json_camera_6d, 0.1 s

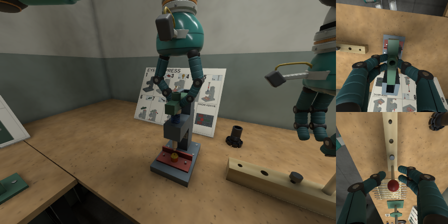R 273 49 200, 18 93 31, 43 -36 83, 26, tips 0 -22 145, 12 21 147, -12 22 147. L 22 -31 254, 2 92 39, -92 -13 36, 14, tips 0 16 145, 12 -15 146, -12 -15 146. Base. Head 11 23. Camera 281, 0 -92 -39
{"right": {"position": [0.273, 0.049, 0.200], "rotation": [-0.883, 0.018, 0.470, 0.433, -0.356, 0.828], "gripper": 0.026, "thumb": [0.000, -0.022, 0.145], "index": [0.012, 0.021, 0.147], "middle": [-0.012, 0.022, 0.147]}, "left": {"position": [0.022, -0.031, 0.254], "rotation": [-0.384, 0.368, -0.847, -0.923, -0.133, 0.361], "gripper": 0.014, "thumb": [0.000, 0.016, 0.145], "index": [0.012, -0.015, 0.146], "middle": [-0.012, -0.015, 0.146]}, "base": [0.000, 0.000, 0.000], "head": [0.191, 0.401]}

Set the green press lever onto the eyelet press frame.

{"right": {"position": [0.273, 0.049, 0.200], "rotation": [-0.883, 0.018, 0.470, 0.433, -0.356, 0.828], "gripper": 0.027, "thumb": [0.000, -0.022, 0.145], "index": [0.012, 0.021, 0.147], "middle": [-0.012, 0.022, 0.147]}, "left": {"position": [0.025, -0.035, 0.264], "rotation": [-0.432, 0.367, -0.824, -0.902, -0.156, 0.403], "gripper": 0.000, "thumb": [0.000, -0.005, 0.134], "index": [0.012, 0.005, 0.137], "middle": [-0.012, 0.004, 0.138]}, "base": [0.000, 0.000, 0.000], "head": [0.191, 0.401]}
